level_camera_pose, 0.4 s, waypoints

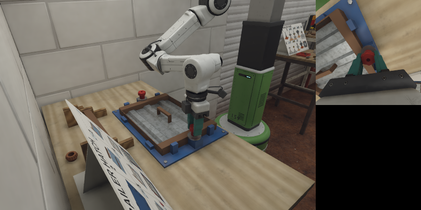R 116 417 585, 0 100 0, 30 0 -95, 35. Base. Camera 493, -2 48 88, 100 4 0
R529604396500600500530500405035 B500500500

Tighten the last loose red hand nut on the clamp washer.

R529604396500600500531500405049
